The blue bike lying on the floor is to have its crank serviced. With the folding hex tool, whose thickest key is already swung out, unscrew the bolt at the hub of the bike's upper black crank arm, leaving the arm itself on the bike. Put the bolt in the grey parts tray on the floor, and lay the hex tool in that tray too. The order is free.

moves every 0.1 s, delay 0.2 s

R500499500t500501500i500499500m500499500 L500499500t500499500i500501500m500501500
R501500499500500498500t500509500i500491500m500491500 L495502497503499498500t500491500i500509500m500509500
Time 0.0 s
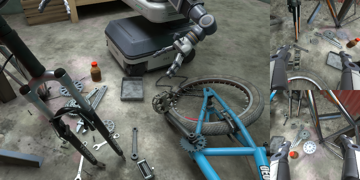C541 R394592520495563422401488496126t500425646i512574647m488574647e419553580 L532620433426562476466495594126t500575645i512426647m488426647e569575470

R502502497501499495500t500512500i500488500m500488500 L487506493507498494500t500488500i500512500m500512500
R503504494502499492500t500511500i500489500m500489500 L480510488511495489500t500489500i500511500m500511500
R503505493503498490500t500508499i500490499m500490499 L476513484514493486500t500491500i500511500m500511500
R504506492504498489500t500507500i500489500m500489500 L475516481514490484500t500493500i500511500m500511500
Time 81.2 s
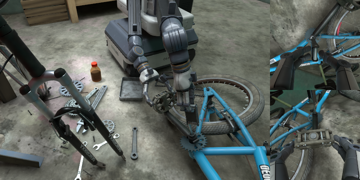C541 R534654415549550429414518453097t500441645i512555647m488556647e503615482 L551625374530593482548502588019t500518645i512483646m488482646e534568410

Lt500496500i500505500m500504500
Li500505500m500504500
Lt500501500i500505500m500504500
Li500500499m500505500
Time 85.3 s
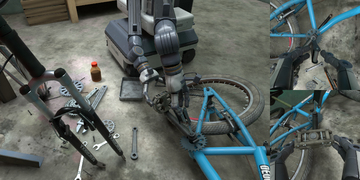C541 R534654415549550429414518453097t500441645i512555647m488556647e503615482 L544626372529594481456495410029t500524646i512478646m488478647e529569409

L493488501508524494500
L494493500512537491500
L496497500516546489500
L497499500518550488500
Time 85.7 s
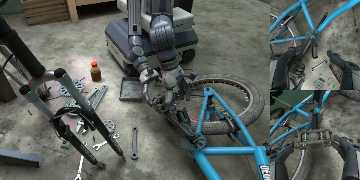C541 R534654415549550429414518453097t500441645i512555647m488556647e503615482 L541621373531593481437505423064t500541646i512460646m488460647e526565409

L498499500518550489500
L498499501517551489500
L498499501517551489500
L498500501515552489500
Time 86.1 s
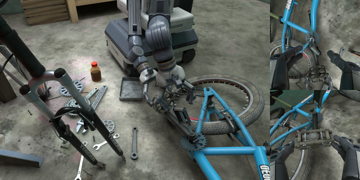C541 R534654415549550429414518453097t500441645i512555647m488556647e503615482 L540621373533593482406530485065t500542646i512460646m488459647e523565409

L498500500513553490500
L499499501511554490500
L501499502509554489500
L501499502507554489500
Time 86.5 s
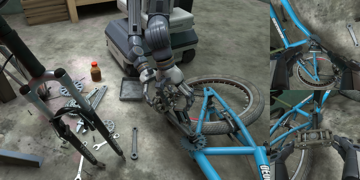C541 R534654415549550429414518453097t500441645i512555647m488556647e503615482 L539622373531592476428539557065t500542646i512460646m488459647e523566412

L501499502504553488500
L501499502502553487500
L501499503500552485500
L501499502498551484500
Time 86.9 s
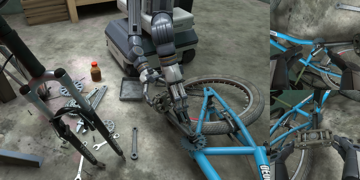C541 R534654415549550429414518453097t500441645i512555647m488556647e503615482 L539622373523590462495540591065t500542646i512460646m488459647e527567420

L502499502496550482500
L503502502494548480500
L504505502493547479500
L504506502492545477500
